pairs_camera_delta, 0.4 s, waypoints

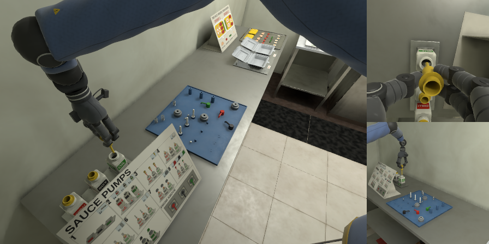R -278 54 616, 5 70 72, 86 34 -39, 13, tips 0 -18 176, 15 18 178, -15 18 178. Base. Camera 729, 1 -67 -74

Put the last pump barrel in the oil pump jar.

position x=-3 y=+4 z=-1 rotation rx=-0.1 ry=-0.3 rz=+0.2 grip=-13 thumb thumb_x=+0 thumb_y=+9 thumb_z=-3 index index_x=+0 index_y=-7 index_z=-2 middle middle_x=+0 middle_y=-7 middle_z=-2 | base forward=+0 left=+0 turn_left=+0.0
